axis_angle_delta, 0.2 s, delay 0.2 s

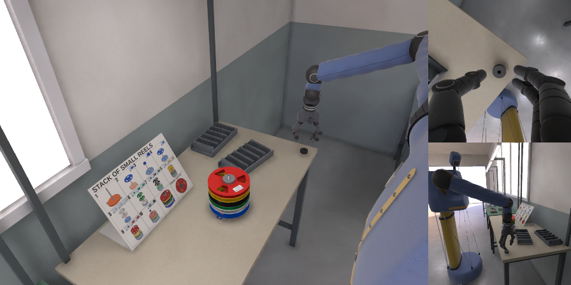R 538 -761 85, 0 0 -100, -86 -50 -1, 54, tips 0 -39 176, 15 38 178, -15 38 178. Base. Camera 208 611 1040, 45 -68 -58, -85 -52 -4

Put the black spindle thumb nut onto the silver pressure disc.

position: -0.2 0.4 -1.5; rotation: -0.68 -0.09 -0.72 0.2; gripper: 5.4; index: 0.0 0.1 0.0; middle: 0.0 0.0 0.0
base: 0.0 0.0 0.0
